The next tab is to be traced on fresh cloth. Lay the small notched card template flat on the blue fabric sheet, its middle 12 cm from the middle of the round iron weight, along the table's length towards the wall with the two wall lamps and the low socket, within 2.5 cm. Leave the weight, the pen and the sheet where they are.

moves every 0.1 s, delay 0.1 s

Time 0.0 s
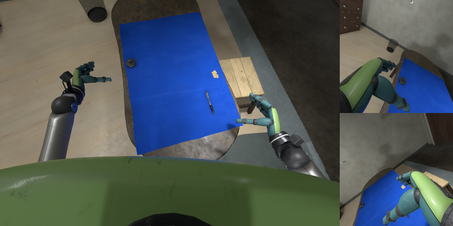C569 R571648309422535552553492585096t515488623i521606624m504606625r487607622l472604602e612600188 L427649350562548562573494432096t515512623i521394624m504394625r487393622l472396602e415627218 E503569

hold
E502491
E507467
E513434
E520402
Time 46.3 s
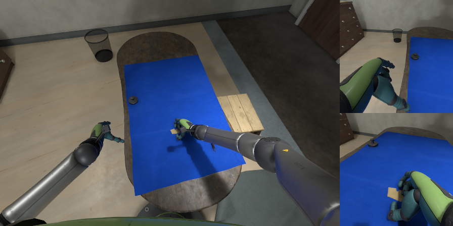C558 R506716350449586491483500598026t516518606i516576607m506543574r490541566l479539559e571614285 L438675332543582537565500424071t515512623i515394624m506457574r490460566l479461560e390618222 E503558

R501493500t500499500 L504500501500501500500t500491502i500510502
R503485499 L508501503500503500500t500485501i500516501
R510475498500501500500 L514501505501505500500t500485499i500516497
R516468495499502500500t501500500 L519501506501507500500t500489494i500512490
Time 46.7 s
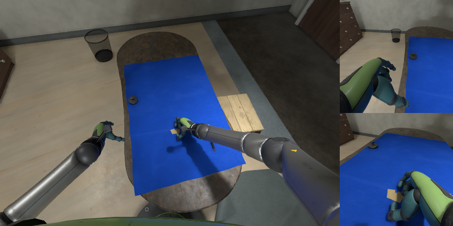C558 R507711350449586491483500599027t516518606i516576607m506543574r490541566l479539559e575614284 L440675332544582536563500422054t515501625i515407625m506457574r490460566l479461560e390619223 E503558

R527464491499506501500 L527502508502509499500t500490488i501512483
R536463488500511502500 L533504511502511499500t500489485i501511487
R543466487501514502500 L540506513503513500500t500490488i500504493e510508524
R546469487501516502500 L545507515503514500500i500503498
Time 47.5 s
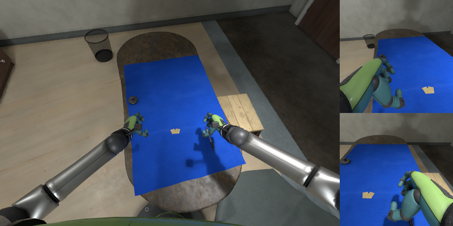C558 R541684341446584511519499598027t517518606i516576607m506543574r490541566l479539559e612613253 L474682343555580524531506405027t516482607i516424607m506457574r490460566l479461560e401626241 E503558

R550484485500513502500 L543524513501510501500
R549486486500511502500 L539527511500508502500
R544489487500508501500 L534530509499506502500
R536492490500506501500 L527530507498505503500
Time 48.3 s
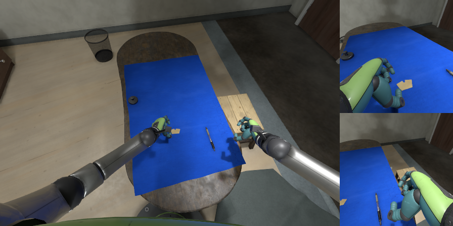C558 R573675333448582524542500591027t517518606i516576607m506543574r490541566l479539559e628601232 L502705350554584510512504401026t516482606i516424607m506457574r490460566l479461560e427631261 E503558

L503512502497501503500e509497511
L503508500
L501504500499500501500
hold
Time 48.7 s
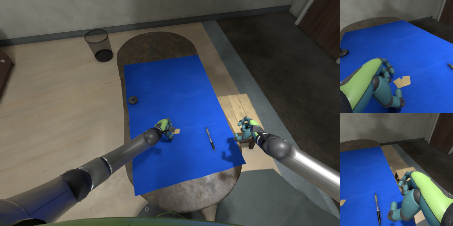C558 R573675333448582524543500590027t517518606i516576607m506543574r490541566l479539559e628601231 L504710351551586506511501401026t516482606i516424607m506457574r490460566l479461560e432630266 E503558

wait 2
L500500500
L502501501
L503502501
L504503501
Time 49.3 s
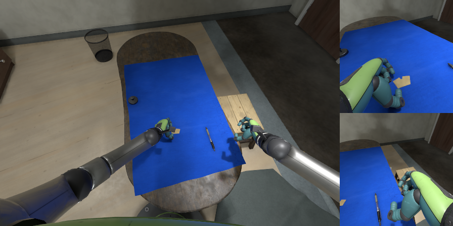C558 R573675333448582524543500590027t517518606i516576607m506543574r490541566l479539559e628601232 L504711351551586506511500401026t516482607i516424607m506457574r490460566l479461560e433630266 E503558

L504503501
L504503501
L503503501
L504503501
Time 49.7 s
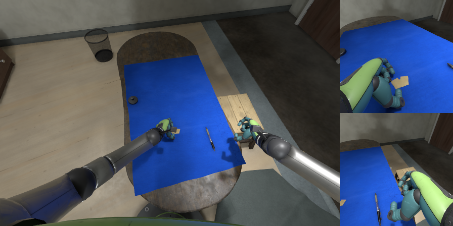C558 R573675333448582524543500590027t517518606i516576607m506543574r490541566l479539559e628601232 L505712351551586506511500401026t516482606i516424607m506457574r490460566l479461560e435630267 E503558

L504504501
L504504501
L503503501
L503503502
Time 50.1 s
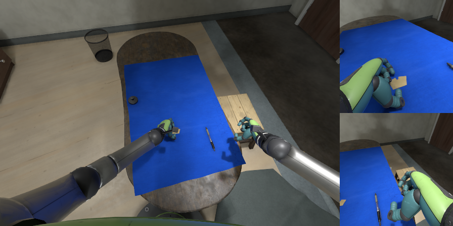C558 R573675333448582524543500590027t517518606i516576607m506543574r490541566l479539559e628601232 L507713352551586506511500401026t516482607i516424607m506457574r490460566l479461560e438630267 E503558

L504503501
L503504501
L500505500
L499505500
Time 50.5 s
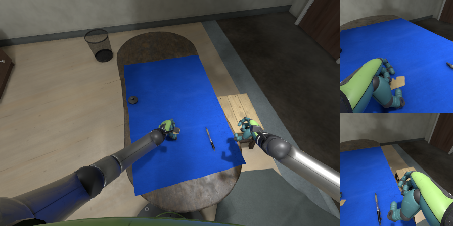C558 R573675333448582524543500590027t517518606i516576607m506543574r490541566l479539559e628601232 L508715352551586506511500401026t516482607i516424607m506457574r490460566l479461560e441630268 E503558

L500500500
hold
hold
hold
hold
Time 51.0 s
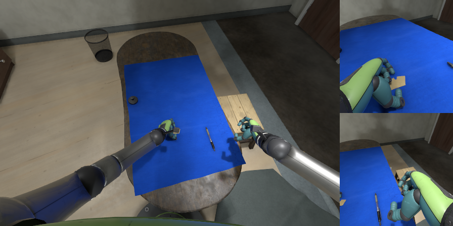C558 R573675333448582524543500590027t517518606i516576607m506543574r490541566l479539559e628601232 L508715353551586506511500401026t516482606i516425607m506457574r490460566l479461560e441630268 E503558

hold
Lt501500500
L500501500t501495500i501505500
L500502500
L500503500
Li500504500
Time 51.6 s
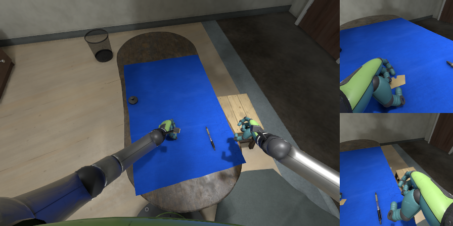C558 R573675333448582524543500590027t517518606i516576607m506543574r490541566l479539559e628601232 L508716353551586506511500401021t517478606i517429607m506457574r490460566l479461560e442630268 E503558

L499501500i500504500
Lt499502501i500504501
Lt499504500i501504500
L500502500i501505500
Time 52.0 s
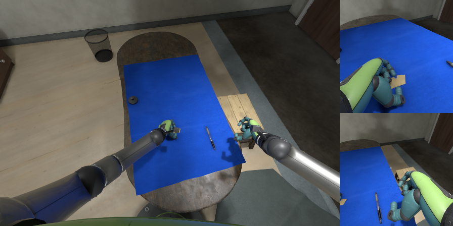C558 R573675333448582524543500590027t517518606i516576607m506543574r490541566l479539559e628601232 L508715353551586506511500401019t518478607i517433608m506457574r490460566l479461560e442630268 E503558

hold
L500501499i500505500
Li500504500
Li500505500
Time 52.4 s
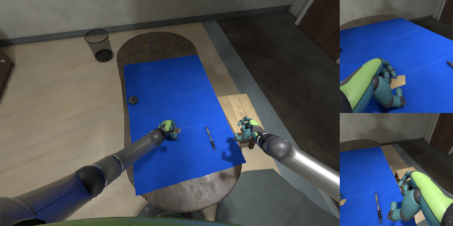C558 R573675333448582524543500590027t517518606i516576607m506543574r490541566l479539559e628601232 L508716353551586506511500401018t517481606i518438607m506457574r490460566l479461560e442630268 E503558

Li501505500
hold
L500502499i501505500
Li500505500
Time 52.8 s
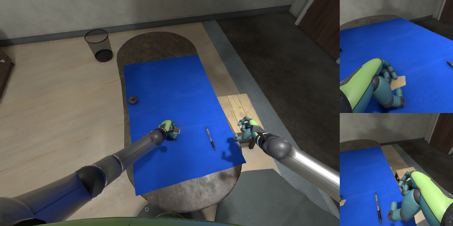C558 R573675333448582524543500590027t517518606i516576607m506543574r490541566l479539559e628601232 L508716353551586506511500401016t517481606i519443608m506457574r490460566l479461560e442630268 E503558

hold
Li500505500
L500501500
Li500501500
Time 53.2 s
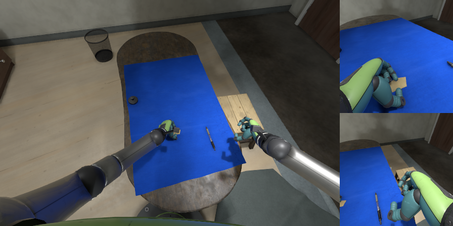C558 R573675333448582524543500590027t517518606i516576607m506543574r490541566l479539559e628601232 L508715353551586506511500401014t517481606i519447608m506457574r490460566l479461560e442630268 E503558

Lt499497499i500502498m500499499r500499499
Lt500494499i501504497m500500497r500500497l501500497
Lm500500497
Lt499495499i501506497m500500497r500500497
Lt499495498m500500497r500500497l501499497
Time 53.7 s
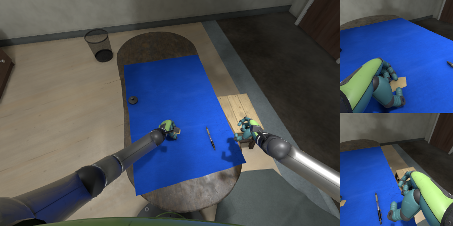C558 R573675333448582524543500590027t517518606i516576607m506543574r490541566l479539559e628601232 L508715353551586506511500401013t518479607i519446609m506457572r490460564l479461557e442630268 E503558

Li501508496m500500497r500500497
hold
L499500500m500500497r500500497l500500498
L499497499
